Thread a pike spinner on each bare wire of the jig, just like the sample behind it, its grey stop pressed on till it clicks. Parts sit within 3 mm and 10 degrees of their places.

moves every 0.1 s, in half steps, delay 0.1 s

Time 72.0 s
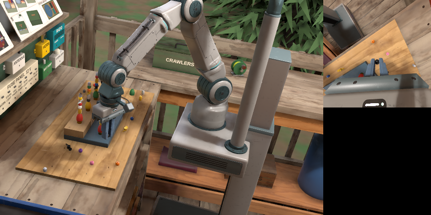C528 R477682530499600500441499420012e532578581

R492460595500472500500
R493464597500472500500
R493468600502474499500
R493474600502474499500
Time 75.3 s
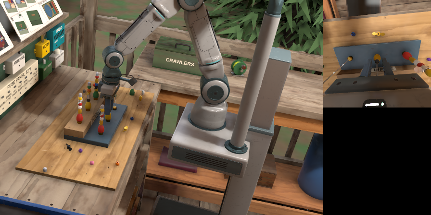C528 R473694586500600500483500402030e534574602

R500492500
R500478500
R500452500
R500426500
R502408503
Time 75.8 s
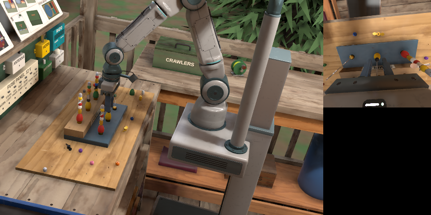C528 R473688586500600500483500402030e538573602

R504400507
R512414526
R523444554
R534480578
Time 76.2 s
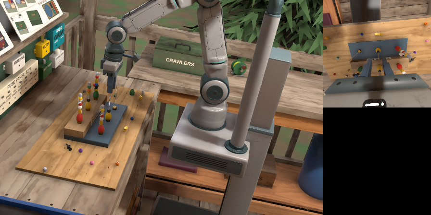C528 R474668588500600500483500401030e550568603

R537510588
R539530589
R539540589500500500500
R537544588
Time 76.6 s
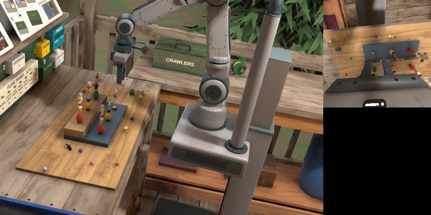C528 R482668606500600500483500402030e558566604

R537544588
R536544586
R538546585
R538546585
